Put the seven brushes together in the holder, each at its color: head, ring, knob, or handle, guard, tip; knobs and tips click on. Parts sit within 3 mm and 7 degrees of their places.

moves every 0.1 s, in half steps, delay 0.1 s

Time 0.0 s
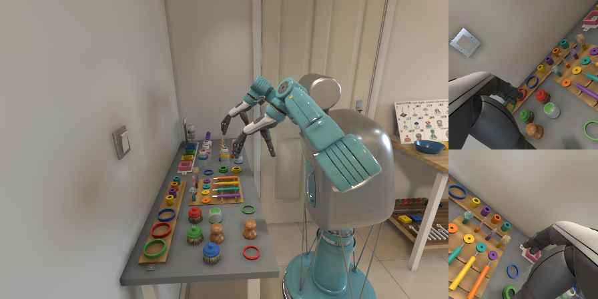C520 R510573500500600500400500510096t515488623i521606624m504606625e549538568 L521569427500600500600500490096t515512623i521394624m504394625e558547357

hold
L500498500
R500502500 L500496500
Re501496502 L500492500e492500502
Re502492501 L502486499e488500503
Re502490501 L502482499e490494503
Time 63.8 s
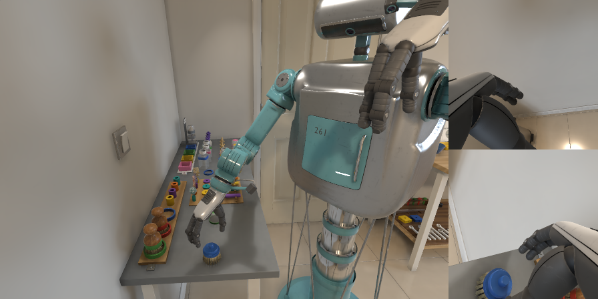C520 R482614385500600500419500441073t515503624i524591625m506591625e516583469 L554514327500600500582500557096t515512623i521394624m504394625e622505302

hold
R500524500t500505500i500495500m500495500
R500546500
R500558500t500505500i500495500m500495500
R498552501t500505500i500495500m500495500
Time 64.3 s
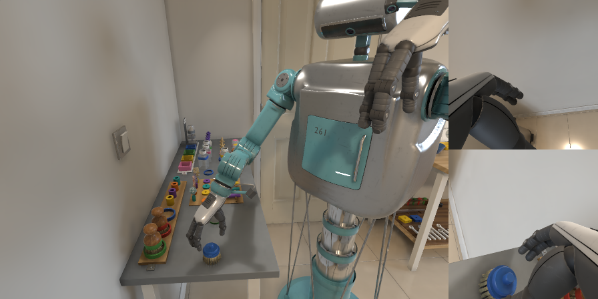C520 R482619385501600500419501441066t515506624i524587625m506587625e518584470 L554514327500600500582500557096t515512623i521394624m504394625e622505302

R500540500t500504500i500495500m500495500
R500524500t500504500i500495500m500495500
R500510500t500504500i500495500m500495500
Rt500504500i500495500m500495500
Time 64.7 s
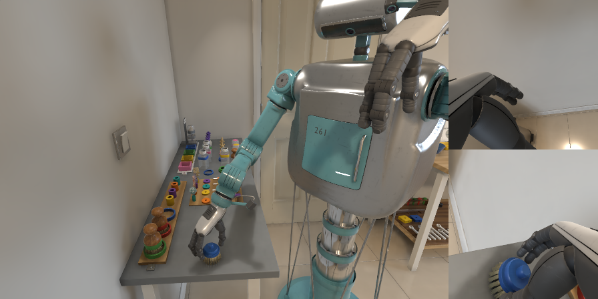C520 R482627385501600500419500441056t515511624i524582625m506582625e520586470 L554514327500600500582500557096t515512623i521394624m504394625e622505302

Rt500504500i500495500m500495500
Rt500504500i500495500m500495500
Rt500504500i500495500m500495500
Rt500501500i500499500m500499500
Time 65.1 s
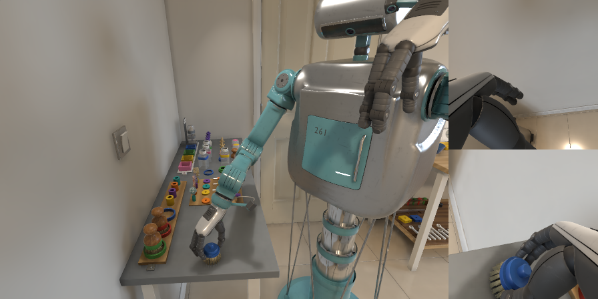C520 R482628385500600500419500441047t515514625i524576626m506576626e520586470 L554514327500600500582500557096t515512623i521394624m504394625e622505302

Rt500506499i499498499m500498499
Rt501511498i499496499m500496498
Rt501514498i499494499m500494498
hold
Rt500513498i499492499m500493498
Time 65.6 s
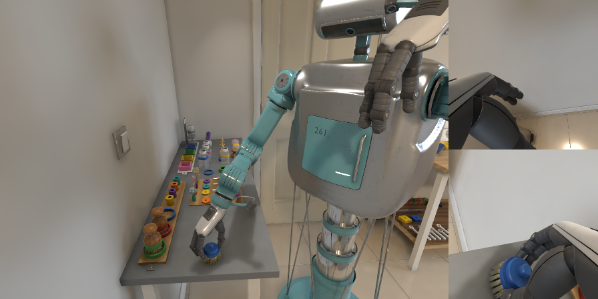C520 R482628385500600500419500441045t515516624i524575625m506575625e520586470 L554514327500600500582500557096t515512623i521394624m504394625e622505302

R500490500
R500470500
R492450515m500493499
R480438539e472482533
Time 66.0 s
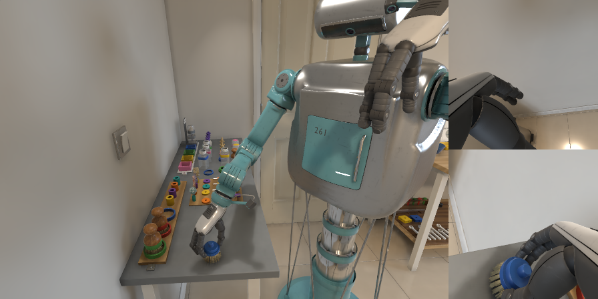C520 R482625385501600500419500441044t515516624i524575625m506575625e520586470 L554514327500600500582500557096t515512623i521394624m504394625e622505302

R466442564
R457456581
R450468587
R443470583
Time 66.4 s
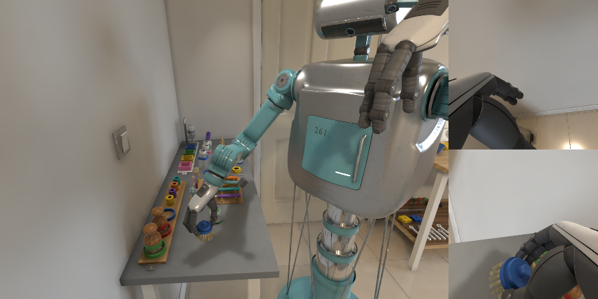C520 R476614397500600500419500441044t515515624i524575625m506575625e514582481 L554514327500600500582500557096t515512623i521394624m504394625e622505302

R435472579
R430472574
R423474572
R419476567
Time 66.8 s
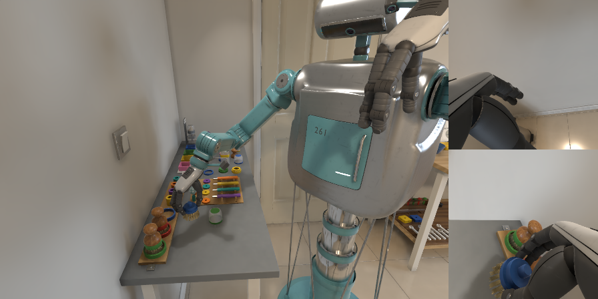C520 R464608412500600500419500441044t515515624i524575625m506575625e510575494 L554514327500600500582500557096t515512623i521394624m504394625e622505302

R417484565
R416496564
R425522557
R442552544
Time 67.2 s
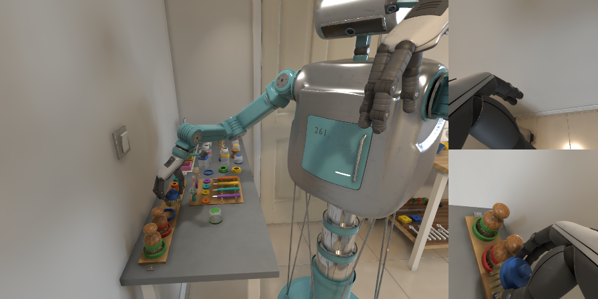C520 R445605428501600500419500441044t515515624i524575625m506575625e506568500 L554514327500600500582500557096t515512623i521394624m504394625e622505302

R463564529
R483558513
R497538503
hold
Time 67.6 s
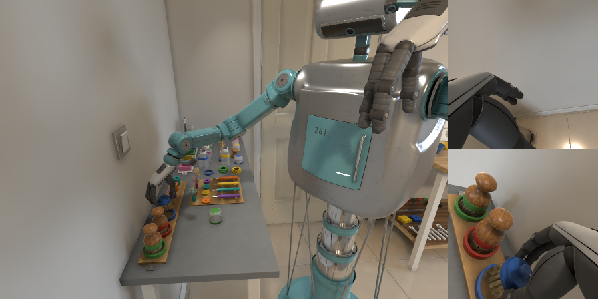C520 R436616435501600500419501441044t515515624i524575625m506575625e506569500 L554514327500600500582500557096t515512623i521394624m504394625e622505302

hold
R500500500
hold
R500502500
R500510500
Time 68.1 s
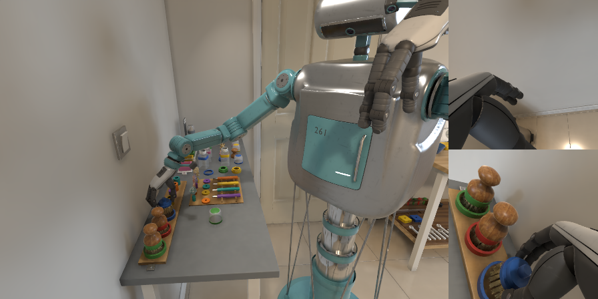C520 R436618434500600500419500441044t515515624i524575625m506575625e507570500 L554514327500600500582500557096t515512623i521394624m504394625e622505302

R500518500
R500524500498500499500
R499524498
R500522500
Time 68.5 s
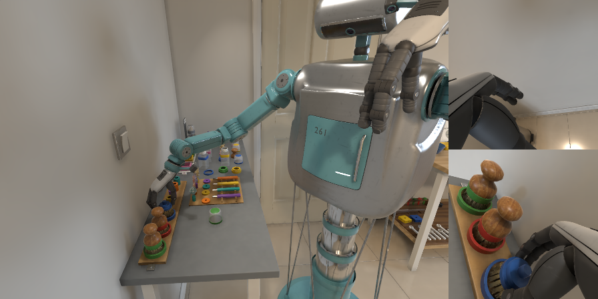C520 R436622434501600499419500441044t515515624i524575625m506575625e508571499 L554514327500600500582500557096t515512623i521394624m504394625e622505302

R500518500
R500512500
hold
hold
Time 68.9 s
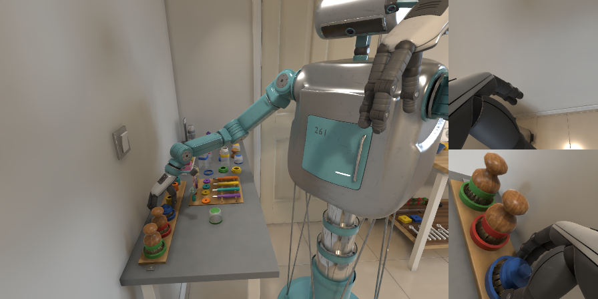C520 R436625434501600499419500441044t515515624i524574625m506574625e508572498 L554514327500600500582500557096t515512623i521394624m504394625e622505302

Rt500510499i500495500m500495499
R500500500500498500500t500503500i500498500m500498500
Rt500499500i500501500m500501500
Rt500499500i500501500m500501500
Rt500498500i500502500m500502500
Rt500498500i500503500m500503500
Rt500495500i500507500m500507500
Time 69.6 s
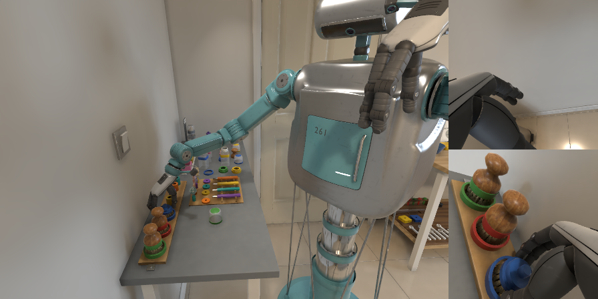C520 R436625434501600499420500441049t515513624i524576626m506576626e508572498 L554514327500600500582500557096t515512623i521394624m504394625e622505302

Rt500495500i500507500m500508500
Rt500498500
hold
R500488500t500507500i500495500m500495500
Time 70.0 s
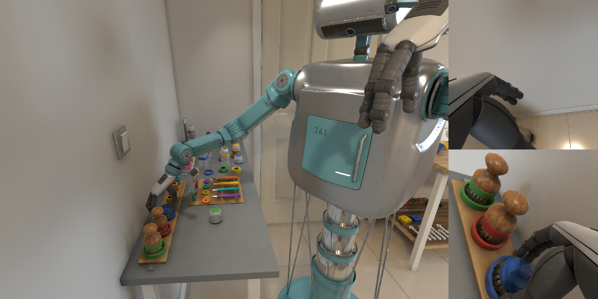C520 R436625434501600499420500441060t515509624i524583626m506584626e508572498 L554514327500600500582500557096t515512623i521394624m504394625e622505302

R500470500i500492500m500490500
R506448507499498498500i500495500m500493500
R519434515498490494500t500505500i500495500m500494500
R535444527495482489500i500496500
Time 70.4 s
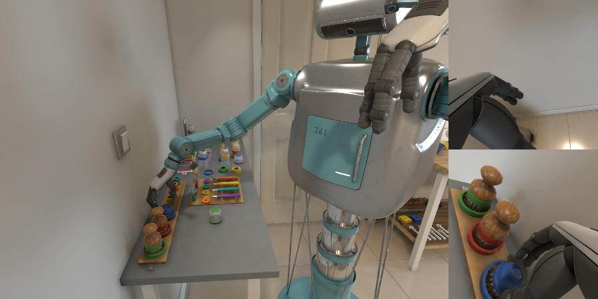C520 R437617435502600498420500439047t515515624i524577626m506576626e507570500 L554514327500600500582500557096t515512623i521394624m504394625e622505302

R548470538492476486500t500504500
R559492546491472482500t500501500m500498500
R561498547490470480500t501505500i499497500m500496499
R559498546490470480500t500501500i500499500m500499500
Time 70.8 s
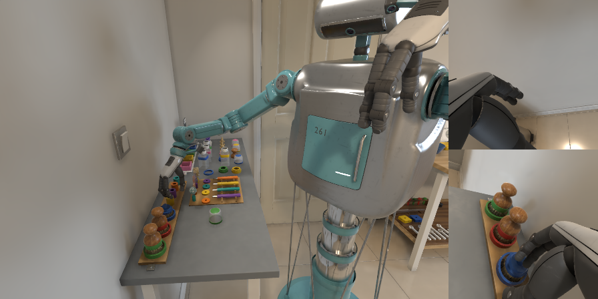C520 R448611443513599494433505426040t515518624i524573626m506574626e509564512 L554514327500600500582500557096t515512623i521394624m504394625e622505302

R559498546491470482500t500501500i500501500m500501500
R559498547493470481500
R559498547493470481500i500501500
R559498546490470480500
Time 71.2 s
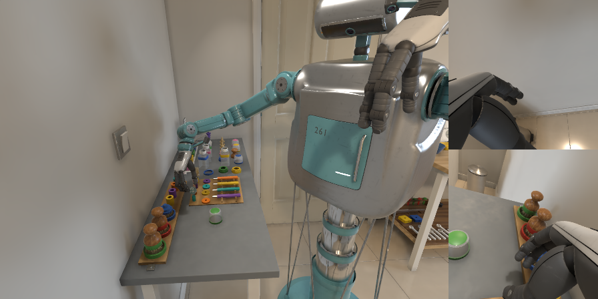C520 R459611452525596493449507414038t515520624i524573626m506573626e513559521 L554514327500600500582500557096t515512623i521394624m504394625e622505302

R561500545490470480500
R561500545491470482500e512484521
R559498546491470482500
R559498546492470479500
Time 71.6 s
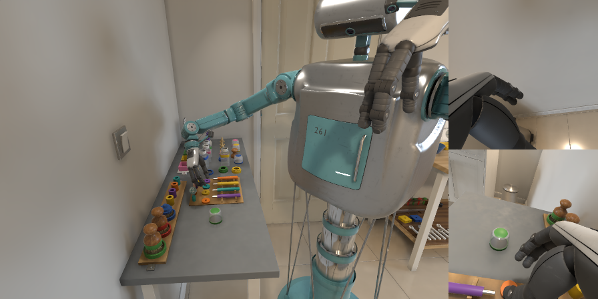C520 R473610461539592493470506405039t515520624i524574626m506574626e517555527 L554514327500600500582500557096t515512623i521394624m504394625e622505302

R560502543492470479500
R558514542493470481500
R555532538493472483500
R542544530494480487500
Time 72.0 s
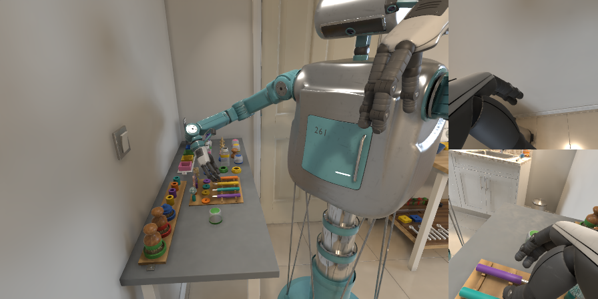C520 R487612472554584499495502400039t515520624i524574626m506574626e519554529 L554514327500600500582500557096t515512623i521394624m504394625e622505302

R521544515498490492500
R507532504
hold
R500504500
